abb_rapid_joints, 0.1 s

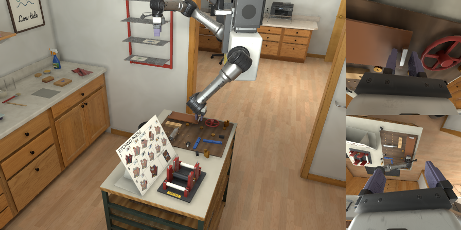R joints 122 21 -99 79 -62 98 -123, 544 -87 699, 0 0 -100, 0 -100 0, 94. L joints 41 1 -109 86 39 -73 -6, 234 -94 47, 0 -1 -100, -95 30 0, 30. Torso joints 748. Base. Camera 345 1841 1195, 4 -86 -50, -100 -5 1
T_ROB_R: MoveAbsJ [121.7,21.3,-99.3,79.1,-61.6,98.2,-122.5], vmax, fine, tool0;
T_ROB_R: g_MoveTo 94.0;
T_ROB_L: MoveAbsJ [40.5,1.0,-109.1,85.9,39.3,-73.2,-5.9], vmax, fine, tool0;
T_ROB_L: g_MoveTo 29.9;
Set_torso [748.0];
Set_base [0.0,0.0,0.0];

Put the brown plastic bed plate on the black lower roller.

T_ROB_L: g_MoveTo 0.0;
Set_base [0.1,0.1,0.0];
